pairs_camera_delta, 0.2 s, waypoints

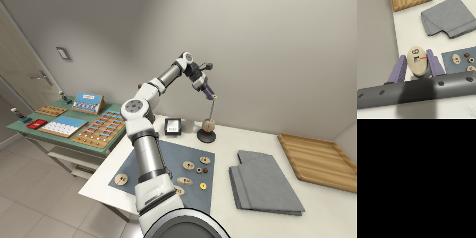R 180 -128 644, 67 67 30, -29 61 -73, 42. Base. Head 9 40. Camera 652, 0 -76 -65

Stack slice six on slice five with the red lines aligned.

position x=+17 y=+1 z=+8 rotation rx=+0.0 ry=-0.5 rz=-0.8 grip=-10 | base forward=+0 left=+0 turn_left=+0.0
